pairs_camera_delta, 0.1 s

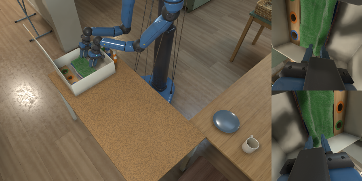R -449 -298 1830, -31 76 58, -71 22 -67, 30. L -357 -210 1762, -30 76 58, 71 -22 66, 30. Base. Camera 1408, -2 -59 -81

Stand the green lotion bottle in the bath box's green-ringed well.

R: position x=+14 y=-26 z=-18 rotation rx=+1.3 ry=+1.3 rz=-0.9 | L: position x=+13 y=-28 z=-17 rotation rx=+1.4 ry=+1.0 rz=-1.2 | base forward=+0 left=+0 turn_left=+0.0
